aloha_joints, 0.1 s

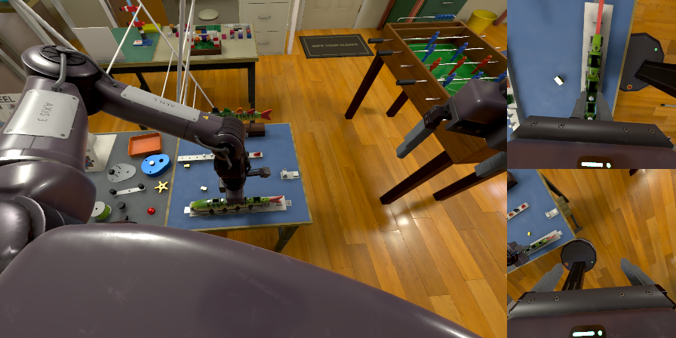R joints -17 138 44 121 -75 47 154, 387 -219 1228, 0 0 -100, 0 -100 0, 110. L joints 87 41 -117 119 -65 -15 -84, 351 149 885, 0 0 -100, -93 -37 0, 18. Torso joints 805. Base. Head 18 59. Camera 120 20 1500, 49 16 -86, 30 -95 0
[1.526, 0.720, -2.035, 2.072, -1.139, -0.264, -1.465, 0.16, -0.296, 2.417, 0.767, 2.116, -1.311, 0.819, 2.690, 1.00, 0.805, 0.000, 0.000, 0.000, 0.307, 1.028]

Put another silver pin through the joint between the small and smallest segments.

[1.558, 0.771, -2.028, 2.067, -1.152, -0.228, -1.517, 0.16, -0.296, 2.418, 0.768, 2.116, -1.310, 0.820, 2.692, 1.00, 0.805, 0.000, 0.000, 0.000, 0.307, 1.028]
